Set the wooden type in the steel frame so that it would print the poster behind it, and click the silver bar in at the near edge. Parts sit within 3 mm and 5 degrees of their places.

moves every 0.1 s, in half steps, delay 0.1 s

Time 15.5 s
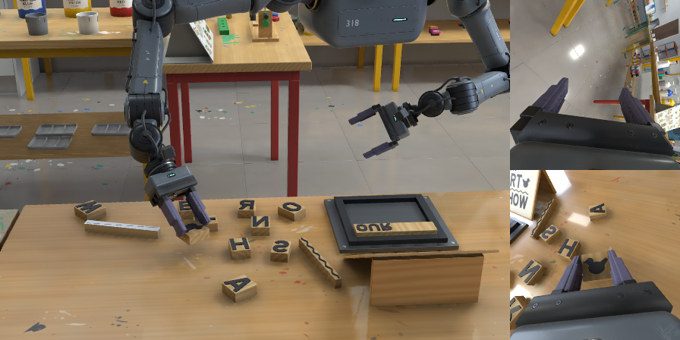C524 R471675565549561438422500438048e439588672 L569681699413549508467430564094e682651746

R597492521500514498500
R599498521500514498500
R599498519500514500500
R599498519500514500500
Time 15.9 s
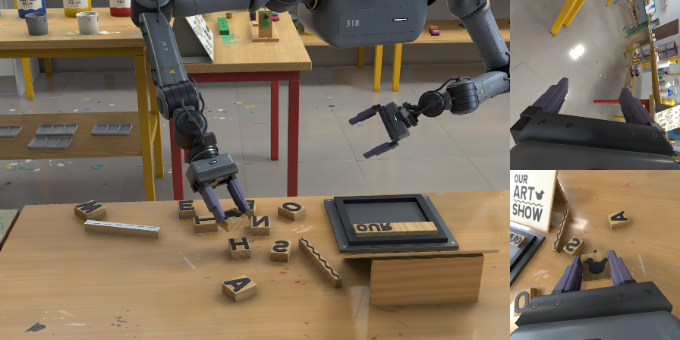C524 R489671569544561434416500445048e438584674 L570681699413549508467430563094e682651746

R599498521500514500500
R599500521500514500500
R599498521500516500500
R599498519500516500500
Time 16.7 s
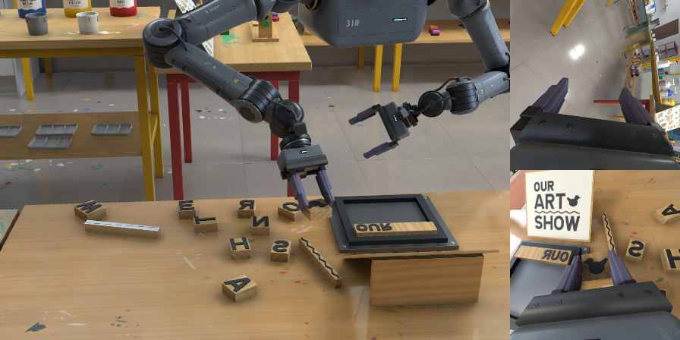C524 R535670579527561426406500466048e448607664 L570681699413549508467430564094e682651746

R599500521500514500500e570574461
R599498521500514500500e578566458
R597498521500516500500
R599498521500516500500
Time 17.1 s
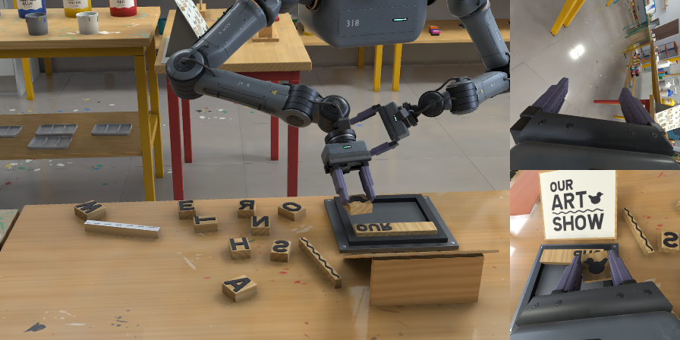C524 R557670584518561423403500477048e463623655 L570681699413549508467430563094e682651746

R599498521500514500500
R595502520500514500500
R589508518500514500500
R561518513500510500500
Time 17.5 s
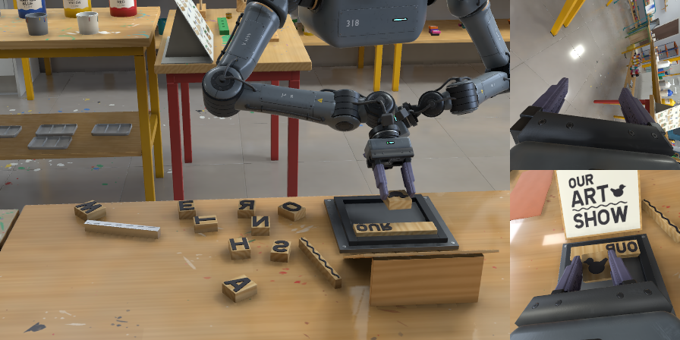C524 R579670588509561422401500489048e485628642 L570681699413549508467430563094e682651746

R528526509
R506520504
R500506500500500500500
R500500498
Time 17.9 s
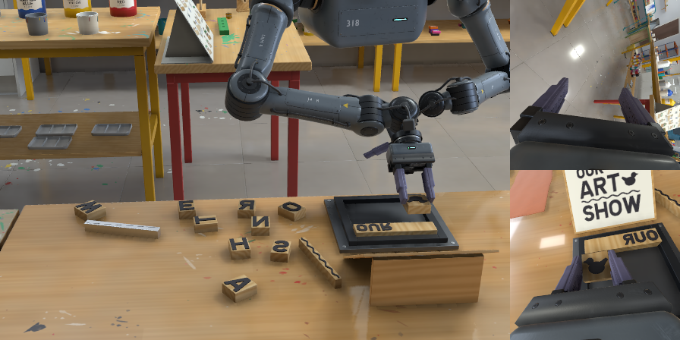C524 R588674590505561421400500494048e495628637 L570681699413549508467430563094e682651746

hold
R500504500
R498516500
R498528498
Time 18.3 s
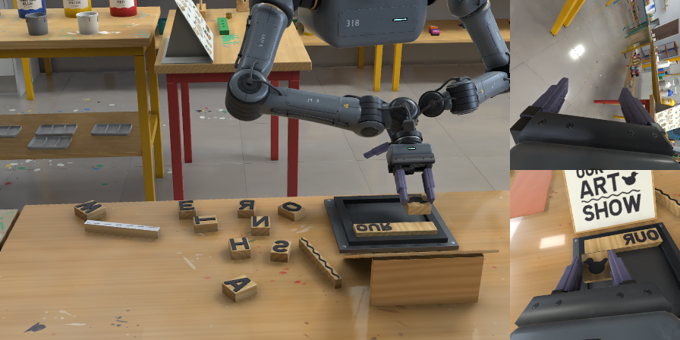C524 R588675590505561421400500494048e495628637 L570681699413549508467430563094e682651746

R500532498
R500528500500502500510
R500518500500502500506
hold
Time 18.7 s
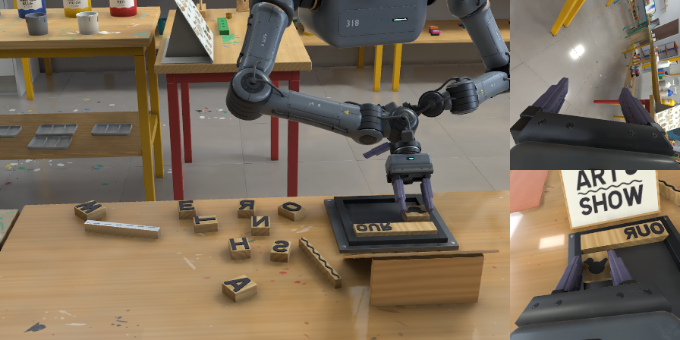C524 R587681590505561421400500494048e497628636 L570681699413549508467430563094e682651746

hold
hold
hold
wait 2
R498468500
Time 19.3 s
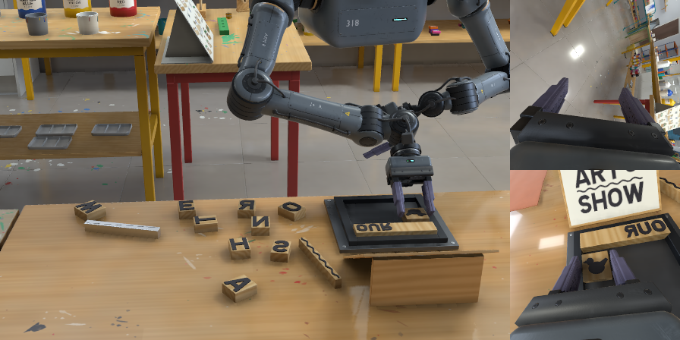C524 R588682590504561421400500495054e497628636 L570681699413549508467430563094e682651746

R492440500500498500509
R462440500498492500500
R428454499494486500500
R406472498494484500500
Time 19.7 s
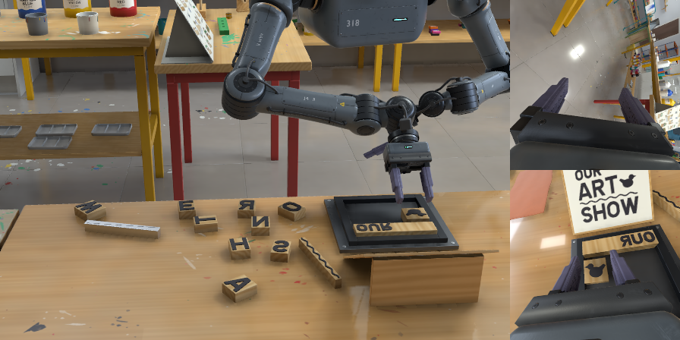C524 R584672590507561421400501492054e491627638 L570681699413549508467430563094e682651746

R400490497494482500500e391426523
R400500499494480498500e399416527
R400498499494482498500
R398500499494484498500
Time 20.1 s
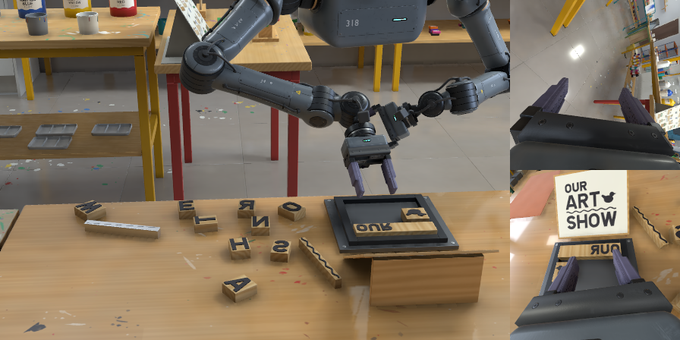C524 R563669590518557420402500478063e467611642 L570681699413549508467430564094e682651746

R398500499494486498500
R398500499496490498500
R398502499498492500500
R398500499
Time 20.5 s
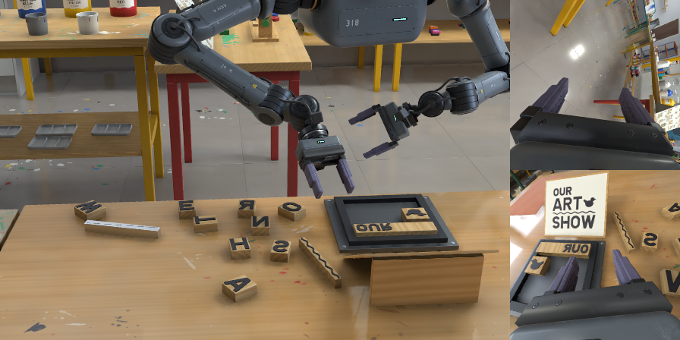C524 R540668590527553420405500468063e449598657 L570681699413549508467430563094e682651746

R396500499
R396502499502502500500
R394500497504504502500
R394500497506508502500
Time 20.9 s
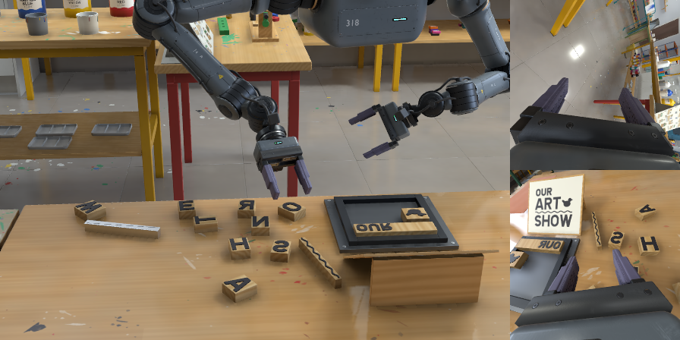C524 R517669589528553420406500467063e439588672 L570681699413549508467430563094e682651746

R394502497506512502500
R394500497506514502500
R392500497508514502500e488476549
R394506499508514502500
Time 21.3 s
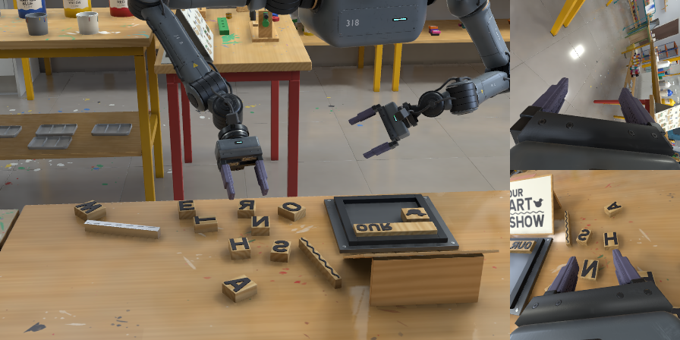C524 R493669589521557421403500475063e435579683 L570681699413549508467430563094e682651746

R404512499506512502500
R436526501504508502500
R472532499
R494522498
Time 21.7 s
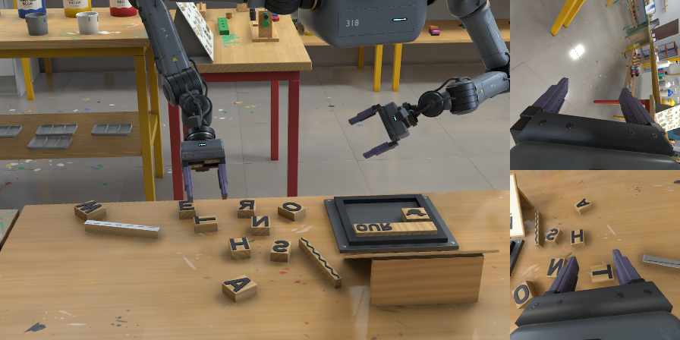C524 R473671589514561422401500483063e434576689 L570681699413549508467430563094e682651746

R500508500
hold
hold
R500518500502502500500
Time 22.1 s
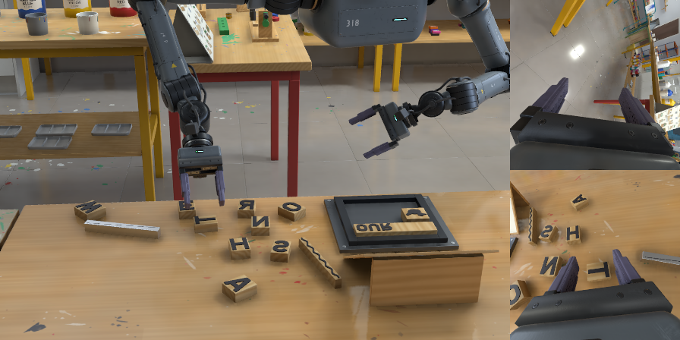C524 R472675589513561422401500483063e434577688 L570681699413549508467430563094e682651746

R500538500
R500544500
R500540502
R500522500
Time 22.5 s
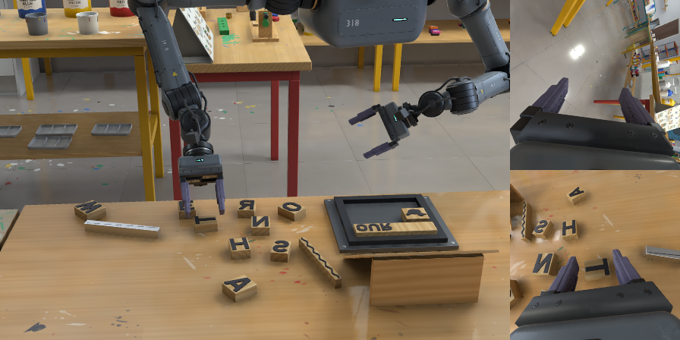C524 R472681589513562423401500484063e435580683 L570681699413549508467430563094e682651746

R500508500
hold
R500500502500500500475
hold
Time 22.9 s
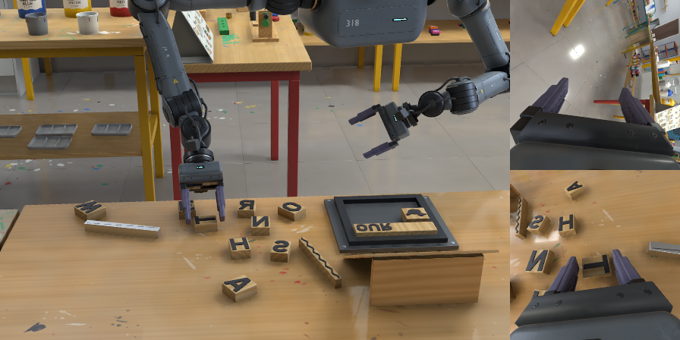C524 R472684589513562422401500484063e436582681 L570681699413549508467430564094e682651746

R500500500
hold
hold
hold
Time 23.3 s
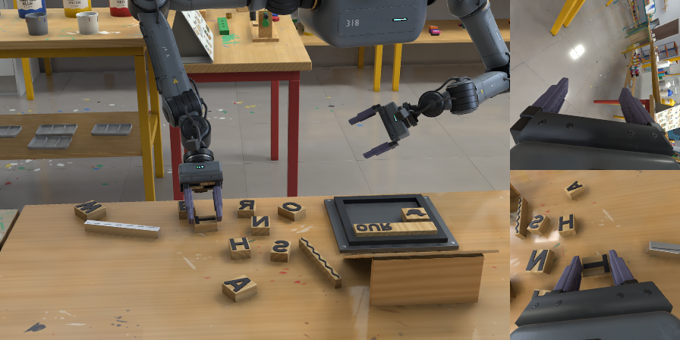C524 R472684589513562422401500484050e436582681 L570681699413549508467430563094e682651746

hold
hold
R500466500
R508436500500498500500
R540438500500486500500
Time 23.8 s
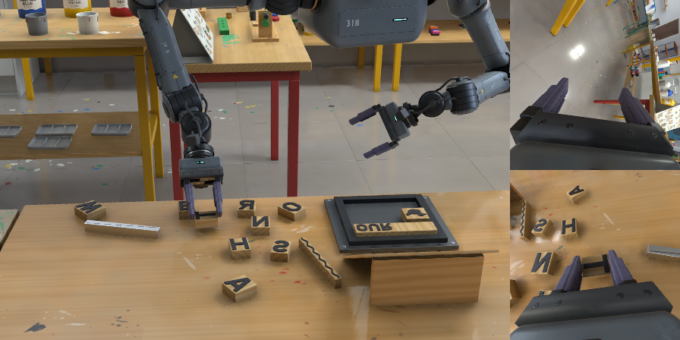C524 R473679589513562422401500484049e435580683 L570681699413549508467430563094e682651746

R576454500500472500500
R598474499500464500500
R604490501502462500500
R604498503502462500500
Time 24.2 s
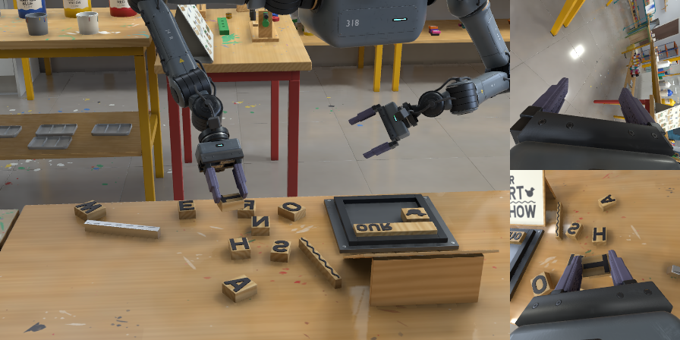C524 R490671589529562427407500463049e435577686 L570681699413549508467430563094e682651746

R602498503500462500500
R602498501500464500500
R600498501500464500500
R598498501500462500500
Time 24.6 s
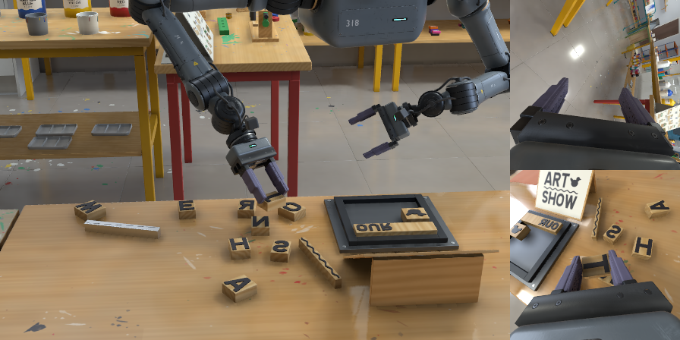C524 R513670589548562438421500439049e437582678 L570681699413549508467430563094e682651746

R596498503500462500500
R592498504502462500500
R590496502500462500500e527522445
R590496502500462500500
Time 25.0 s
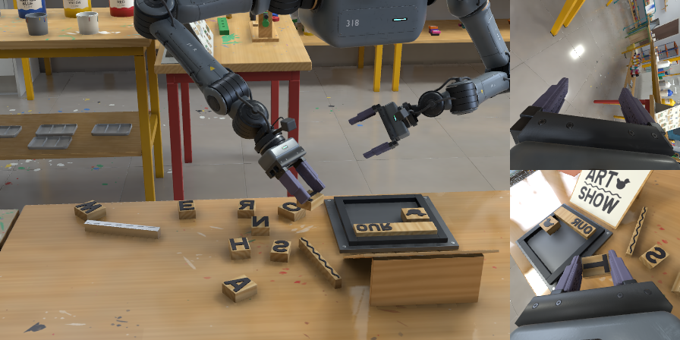C524 R534670590564563455442500418049e441588668 L570681699413549508467430563094e682651746

R588496502500464500500
R586500504500464500500
R586498504500462500500
R584496504500462498500
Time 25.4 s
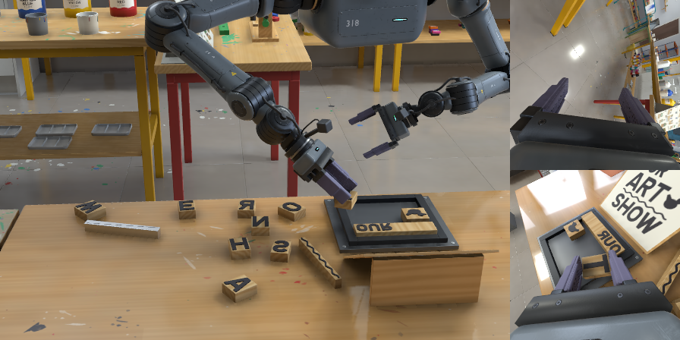C524 R553670591574563475468500405049e449593655 L570681699413549508467430563094e682651746

R584498504500464498500
R582502504500464500500e567508435
R578506504500466500500
R554518501500476500500
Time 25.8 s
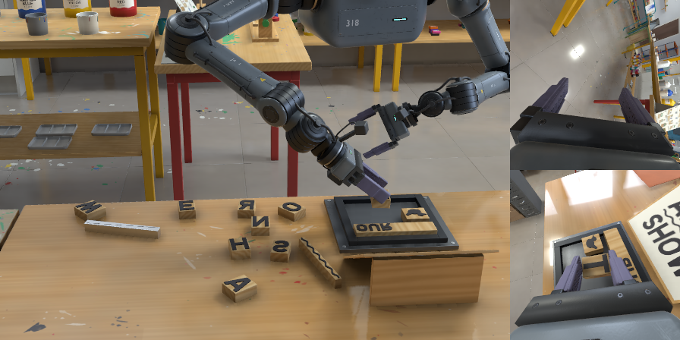C524 R572670592578562497496500400049e462596641 L570681699413549508467430563094e682651746

R528528501500488500500
R508520502500496500500
hold
hold
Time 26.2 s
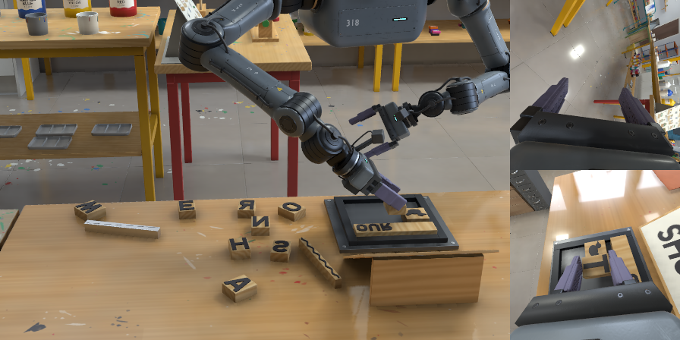C524 R578674592579562504505500400049e470598635 L570681699413549508467430563094e682651746

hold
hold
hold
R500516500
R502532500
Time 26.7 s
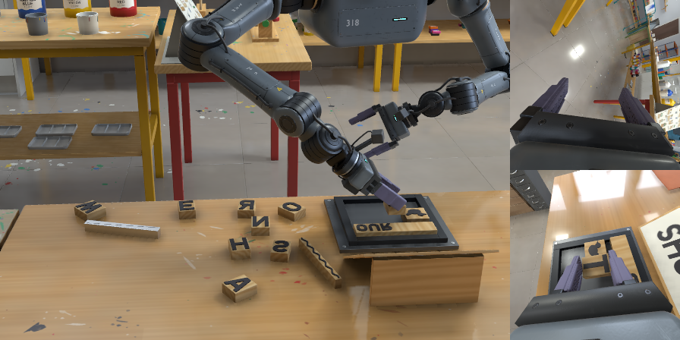C524 R578674592578562503504500400049e470598635 L570681699413549508467430563094e682651746

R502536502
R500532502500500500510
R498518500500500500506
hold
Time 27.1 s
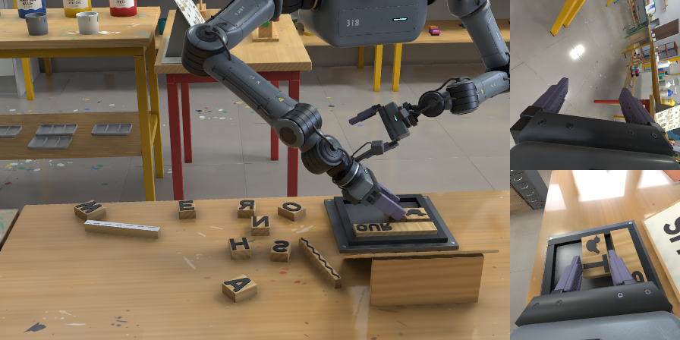C524 R578681592579562504505500400049e472602635 L570681699413549508467430563094e682651746

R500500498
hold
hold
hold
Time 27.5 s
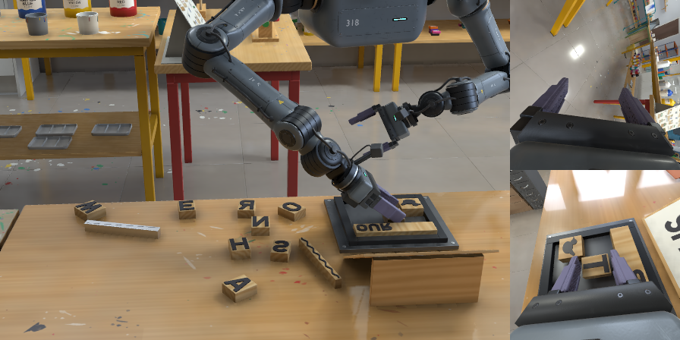C524 R578681592579562504505500400055e473602635 L570681699413549508467430563094e682651746

hold
R500482500
R504466504500500500507
R515466517
R530474535
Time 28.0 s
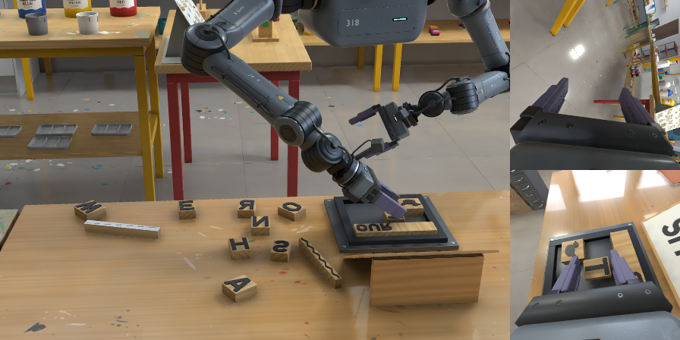C524 R578678592579562503505500400055e472600635 L570681699413549508467430563094e682651746

R544486546
R548496550
R536506540
R521514525
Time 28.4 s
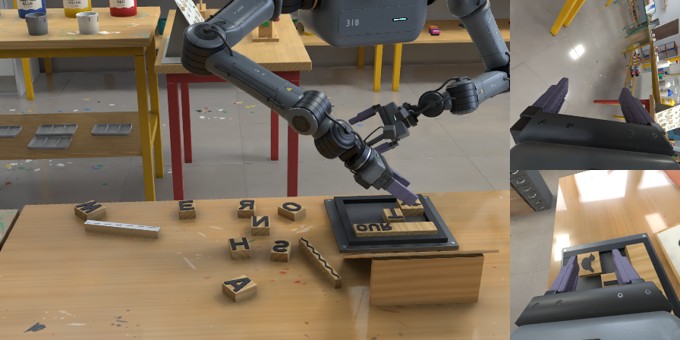C524 R587674601579562504505500400062e472601635 L570681699413549508467430563094e682651746

R509522512
R502524504
R500524500
R500522500
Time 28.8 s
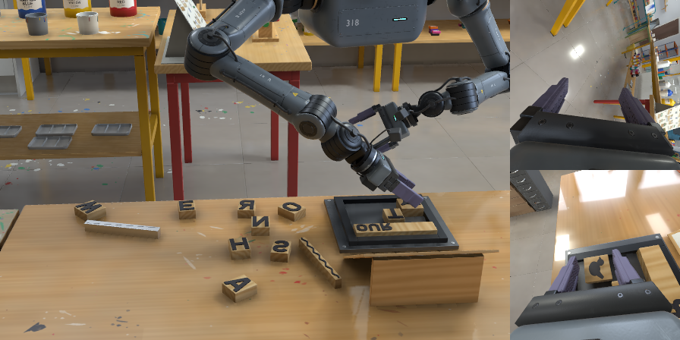C524 R590678605579562503504500400062e474604634 L570681699413549508467430563094e682651746

R500514500
hold
hold
R500498500500500500476
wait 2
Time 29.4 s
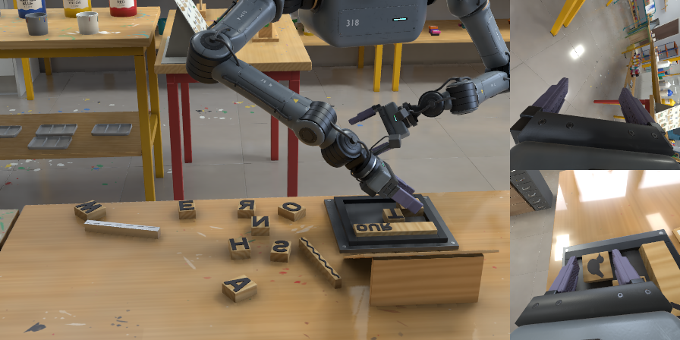C524 R590682605579562504505500400062e475605634 L570681699413549508467430563094e682651746

hold
hold
hold
hold
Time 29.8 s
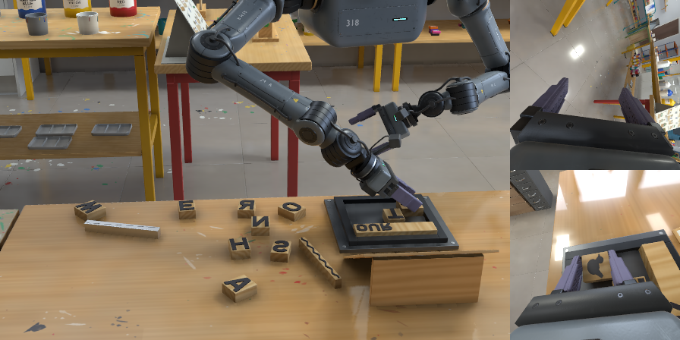C524 R590681605579562504505500400049e475605634 L570681699413549508467430563094e682651746

hold
R500496490
R501490478
R501492470
R500498464
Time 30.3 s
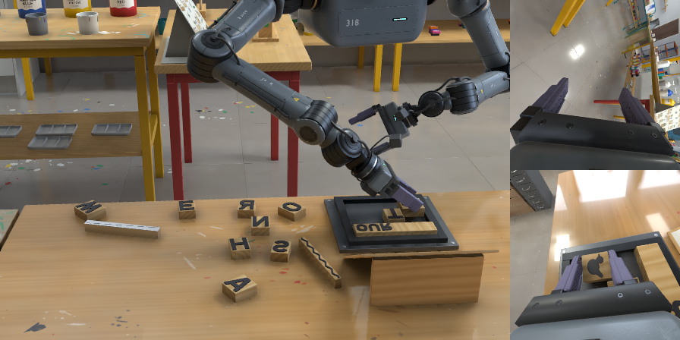C524 R590680602579562504505500400049e475605634 L570681699413549508467430563094e682651746

R502502464
R502502466
R503504474
R501506484500500500510
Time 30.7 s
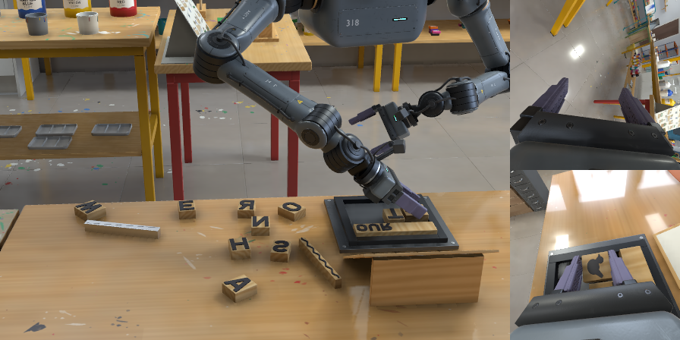C524 R590681594579562504505500400049e479604632 L570681699413549508467430563094e682651746

R500506494500500500506
hold
hold
hold
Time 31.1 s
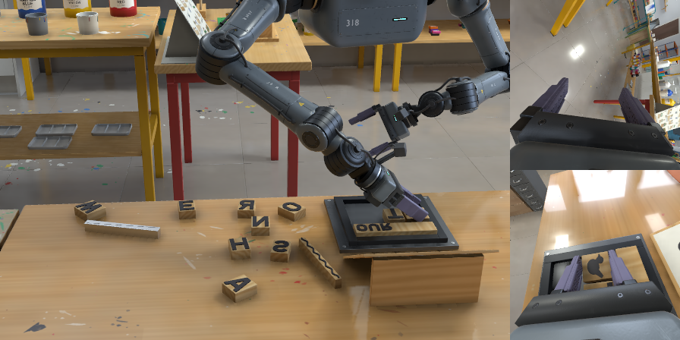C524 R590681593579562504505500400056e480605631 L570681699413549508467430563094e682651746

hold
hold
hold
hold
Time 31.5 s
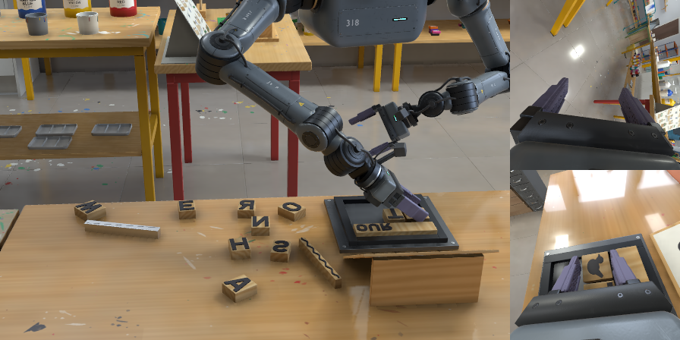C524 R590681593579562504505500400055e480605631 L570681699413549508467430563094e682651746

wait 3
R498468498500502502500
R494440498500506504508
R476442501500524510500
R458462504501544516500e447472525
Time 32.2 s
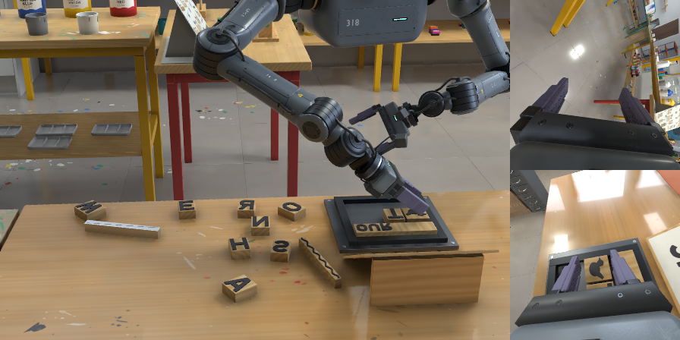C524 R590675592578563502503500400055e478602631 L570681699413549508467430563094e682651746

R450480506503554518500e453474524
R450490506505554518500
R452496502507554518500
R452500502509554518500
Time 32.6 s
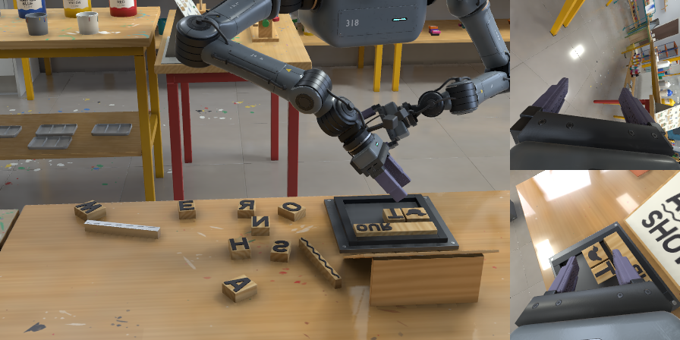C524 R579669594565572476466500406063e468596637 L570681699413549508467430563094e682651746

R450502504511554518500
R448502504513554517500
R450502504515554515500
R450502506515554513500
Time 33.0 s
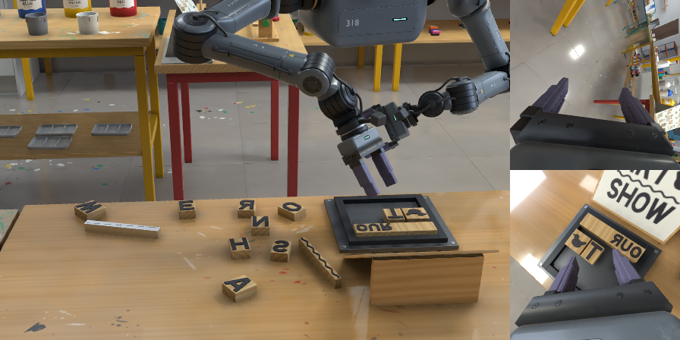C524 R568669595541582460430500428063e467595636 L570681699413549508467430563094e682651746

R446504507517554511500
R446504507516554509500
R444504509518556507500e527484481
R444502511518556507500e525462477
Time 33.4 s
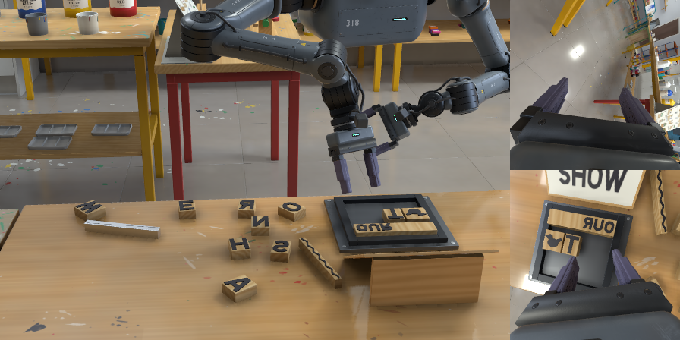C524 R556670596518589458407501462063e472593633 L570681699413549508467430563094e682651746

R442502511518556505500e523450481
R442502511516556503500e513446485
R441502513516556501500e506446494 Le500500500
R441502513514556499500e500446500 Le502498500
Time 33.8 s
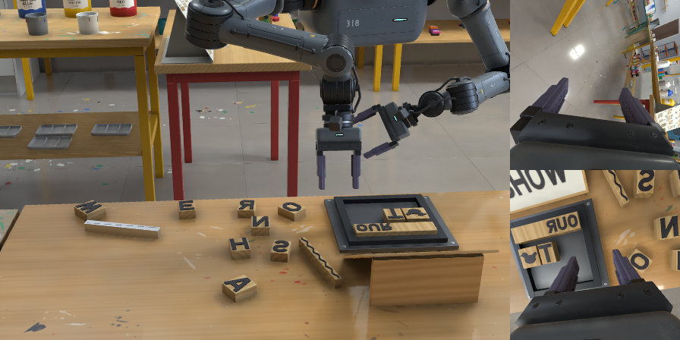C524 R546670598501594465400501499063e476584629 L570681699413549508467430563094e682651746

R441502513512556497500e496448504
R441502513512558495500e486456511
R439500513510558496500e475478517
R439500513508556496500e469494521
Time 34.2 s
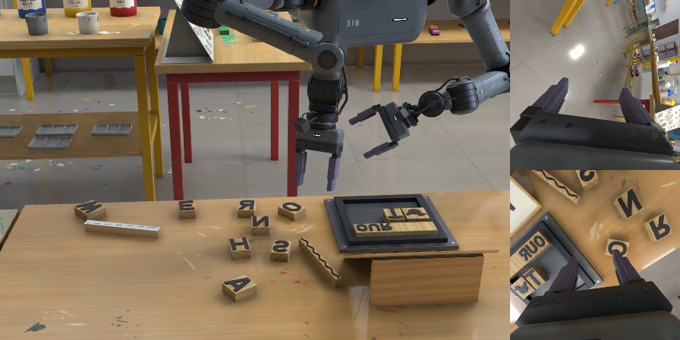C524 R531670601489597478411501546063e474573631 L570681699413549508467430563094e682651746

R437502515506556498500
R437500513504556498500
R439500513504556496500
R437502513504558496500
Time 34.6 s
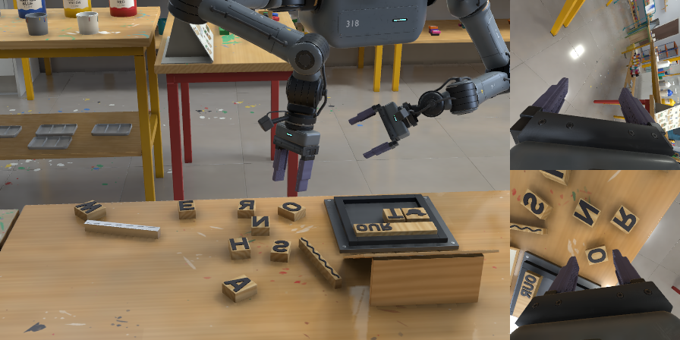C524 R517670604485598488439500579063e466573636 L570681699413549508467430564094e682651745

R435502513502558496500
R437504513502556496500
R441508513502554496500
R446512509500550498500
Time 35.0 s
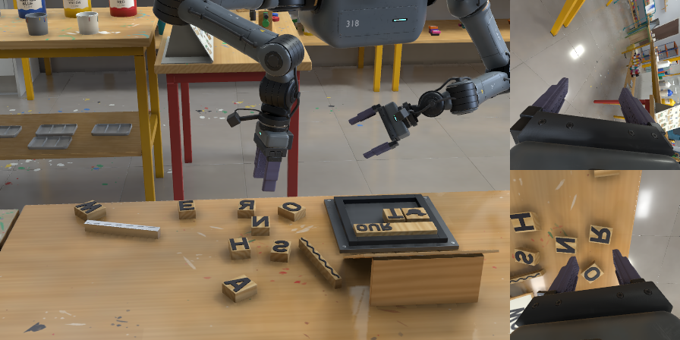C524 R503671607485599497479500598063e456576645 L570681699413549508467430563094e682651745

R464522506500532498500e485506519
R482530503500514500500e498504502
R494520500
hold
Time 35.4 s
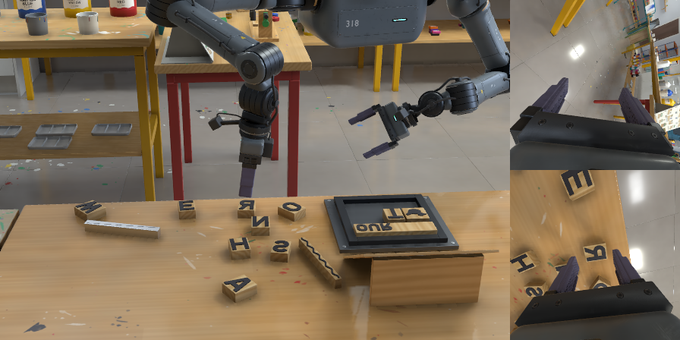C524 R494676609486599501505500600063e452577649 L570681699413549508467430563094e682651745

R500500500500500500500
hold
R500504500
R500520500
